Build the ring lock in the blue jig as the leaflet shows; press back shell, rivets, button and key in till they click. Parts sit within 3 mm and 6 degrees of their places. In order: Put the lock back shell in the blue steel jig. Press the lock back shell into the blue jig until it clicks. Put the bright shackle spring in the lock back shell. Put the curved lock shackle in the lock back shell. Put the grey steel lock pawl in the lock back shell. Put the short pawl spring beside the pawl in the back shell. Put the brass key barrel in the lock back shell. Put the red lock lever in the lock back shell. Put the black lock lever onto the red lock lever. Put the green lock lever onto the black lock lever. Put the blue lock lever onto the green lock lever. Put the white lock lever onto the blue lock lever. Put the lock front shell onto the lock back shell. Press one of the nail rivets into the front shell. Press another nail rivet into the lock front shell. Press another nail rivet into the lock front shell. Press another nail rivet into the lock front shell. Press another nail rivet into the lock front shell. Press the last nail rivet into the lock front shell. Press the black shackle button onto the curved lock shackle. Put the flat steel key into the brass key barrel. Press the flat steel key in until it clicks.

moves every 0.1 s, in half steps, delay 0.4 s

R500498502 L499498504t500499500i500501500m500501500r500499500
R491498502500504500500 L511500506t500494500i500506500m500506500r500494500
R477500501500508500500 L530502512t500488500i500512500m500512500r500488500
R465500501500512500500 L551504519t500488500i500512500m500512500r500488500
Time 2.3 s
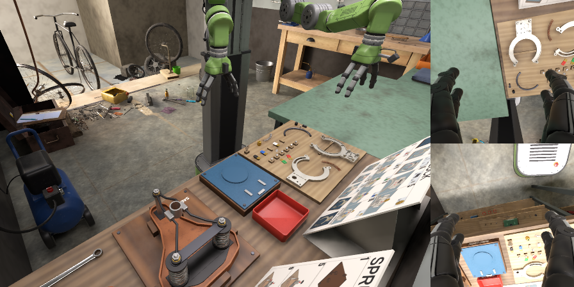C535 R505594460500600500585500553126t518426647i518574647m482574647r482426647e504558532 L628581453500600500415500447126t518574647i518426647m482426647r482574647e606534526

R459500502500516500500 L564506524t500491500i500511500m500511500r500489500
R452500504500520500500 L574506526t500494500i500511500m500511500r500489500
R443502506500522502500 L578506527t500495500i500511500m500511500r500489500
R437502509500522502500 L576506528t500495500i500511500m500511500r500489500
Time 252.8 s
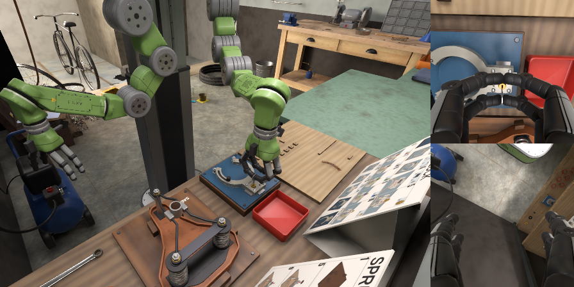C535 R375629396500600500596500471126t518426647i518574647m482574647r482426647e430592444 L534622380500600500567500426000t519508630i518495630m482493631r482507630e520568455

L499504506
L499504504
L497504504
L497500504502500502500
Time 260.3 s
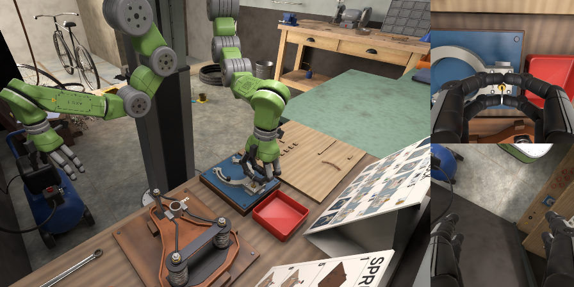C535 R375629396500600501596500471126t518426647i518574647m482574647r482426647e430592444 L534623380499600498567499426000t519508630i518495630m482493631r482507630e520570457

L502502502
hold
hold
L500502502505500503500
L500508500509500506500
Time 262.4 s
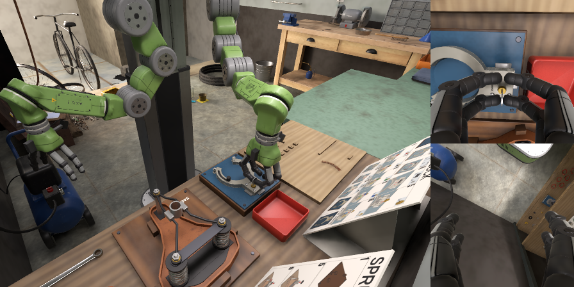C535 R375629396500600501596500471126t518426647i518574647m482574647r482426647e430592444 L534626380497600502567503426003t519511631i518491630m482490630r482510630e521568455

L502472502496500497500
L501474504497502495500
L500484502
hold
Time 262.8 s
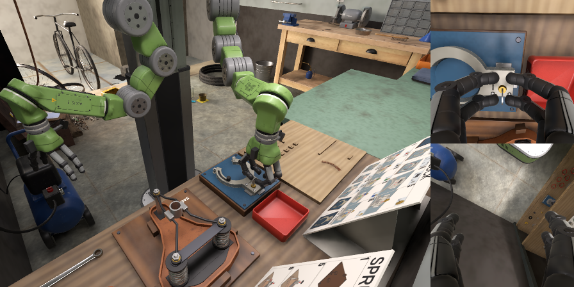C535 R375629396500600501596500471126t518426647i518574647m482574647r482426647e430592444 L534623380498600501567502426008t519512631i518488631m482488630r482512630e521568455

hold
hold
L501498504500498500500t500497500i500503500m500503500r500498500
L501500504t500494500i500505500m500505500r500495500
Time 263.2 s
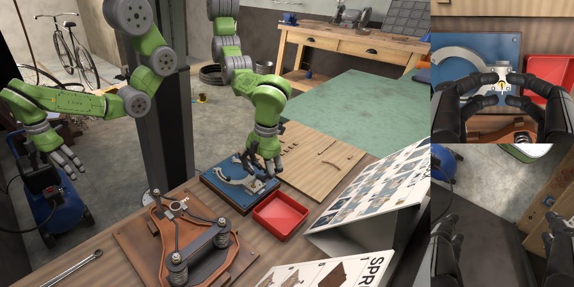C535 R375629396500600501596500471126t518426647i518574647m482574647r482426647e430592444 L534620380500600500566500425008t519512631i518488631m482488630r482512630e520567456

L501504504i500505500
L499508504t500496500i500505500m500505500r500495500
L500512502t500497500i500504500m500505500r500495500
L500514502t500496497i500507495m500507496r500494496
L502514502500500500500t500494495i500511493m500509494r500491494
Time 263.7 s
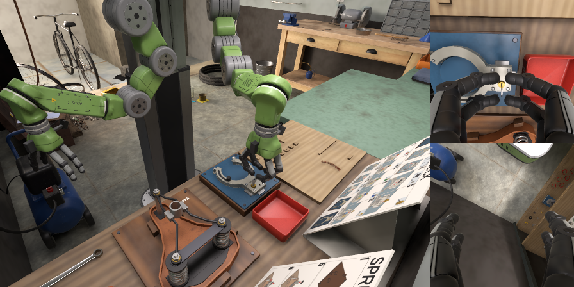C535 R375629396500600501596500471126t518426647i518574647m482574647r482426647e430592444 L534620380500600500567500426003t519509631i518490631m482490631r482511630e520567455

L501518504t500499498i500504497m500503498r500497498
L499520504
L501522506i500502499
L501514504t500499499
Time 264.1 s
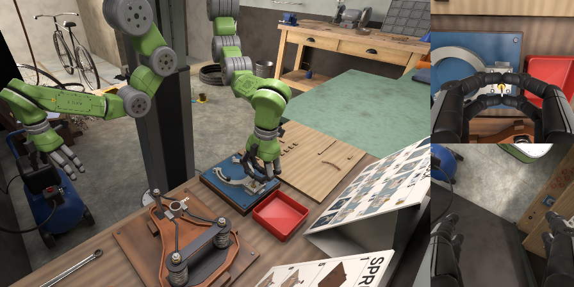C535 R375629396500600501596500471126t518426647i518574647m482574647r482426647e430592444 L534622380500600500567500426000t519506631i518493631m482493631r482507631e520568456

L501510506
L499500506
L499488504
L499476504
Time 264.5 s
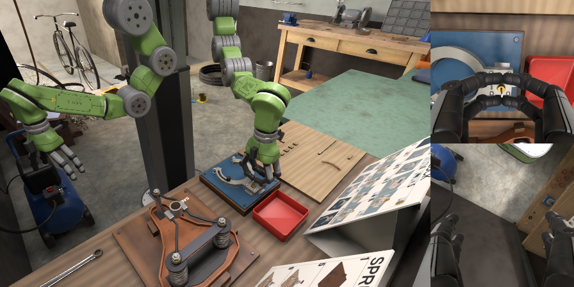C535 R375629396500600500596500471126t518426647i518574647m482574647r482426647e430592444 L534624380500600499567500426000t519507630i518494630m482493630r482507629e520569456

L499468504
L499470504r500498499
L499478504m500502499
L502488502
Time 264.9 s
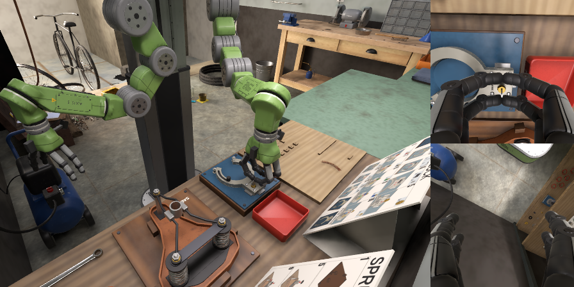C535 R375629396500600501596500471126t518426647i518574647m482574647r482426647e430592444 L534623380500600500567500426000t519507630i518494630m482493630r482507630e520568456

L502496502r500498499
hold
hold
L499476504i500502499m500501499r500499499
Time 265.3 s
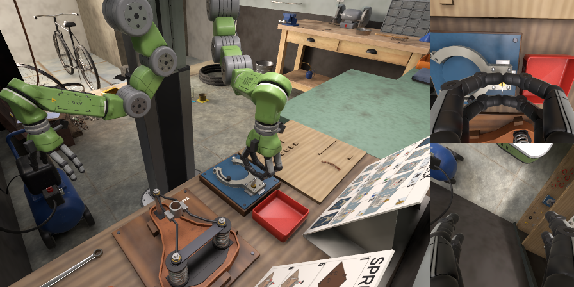C535 R375629396500600500596500471126t518426647i518574647m482574647r482426647e430592444 L534618380500600500567500426000t519507630i518494630m482494630r482506630e520567455

L500454508t500506501i500495501m500495501r500505501
L509448537t500518504i500482502m500482502r500518502
L518452569t500525502i500474502m500475502r500525502
L522460588t500521501i500477501m500478501r500522501
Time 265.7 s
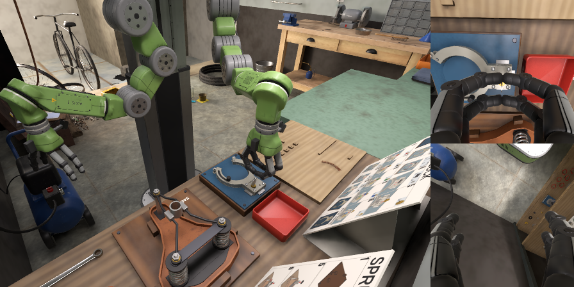C535 R375629396500600501596500471126t518426647i518574647m482574647r482426647e430592444 L534618380500600500567500426000t519507630i518494630m482494630r482506630e520566455

L525468595
L522474588
L519480576t500500499i500499500
L516486561
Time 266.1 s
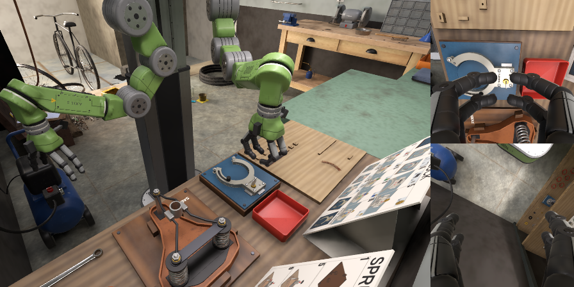C535 R375629396500600501596500471126t518426647i518574647m482574647r482426647e430592444 L537606390500600499567499426034t519527633i518476632m482476632r482524632e521565465

L513488546t500499500
L507494526
L502498511
hold
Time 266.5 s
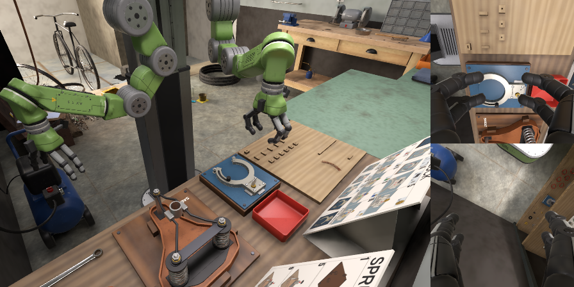C535 R375629396500600501596500471126t518426647i518574647m482574647r482426647e429592444 L541602406500600498567499426051t519534632i518467632m482467632r482533632e521565476

hold
hold
hold
hold
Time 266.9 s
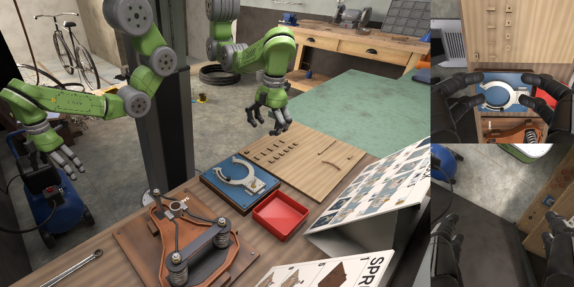C535 R375629396500600501596500471126t518426647i518574647m482574647r482426647e429592444 L542600412500600500567500426049t519533632i518467632m482467632r482533632e520563481

hold
hold
hold
hold
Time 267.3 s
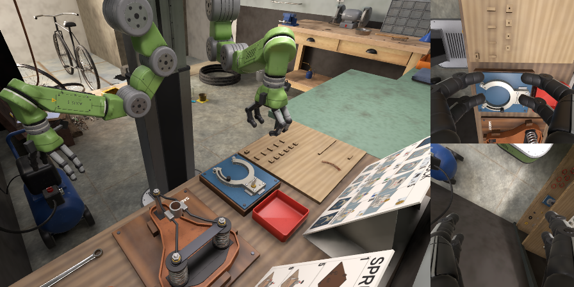C535 R375629396500600501596500471126t518426647i518574647m482574647r482426647e429592444 L542600411500600500567500426049t519533632i518467632m482467632r482533632e520563481

hold
hold
hold
hold
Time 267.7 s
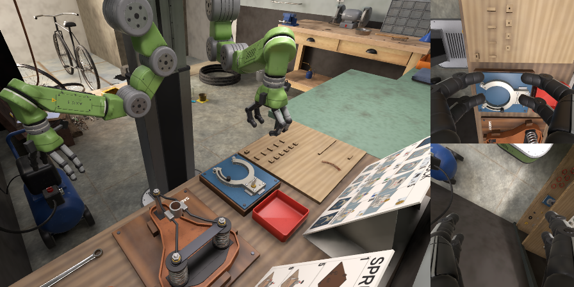C535 R375629396500600501596500471126t518426647i518574647m482574647r482426647e429592444 L542600411500600500567500426049t519533632i518467632m482467632r482533632e520563481

done
